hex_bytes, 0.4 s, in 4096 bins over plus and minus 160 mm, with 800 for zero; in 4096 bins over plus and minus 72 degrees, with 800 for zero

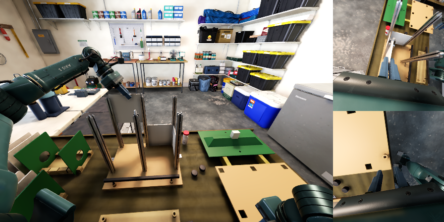R 279 461 82, 0 100 1, 14 1 -99, 34. L -183 211 500, 59 81 2, 6 -2 -100, 4. Base. Head 19 31. Camera 570, 0 51 86, 100 0 0

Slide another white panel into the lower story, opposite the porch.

800800800800800800B1071D7F39417D96457E5F51800800800800800
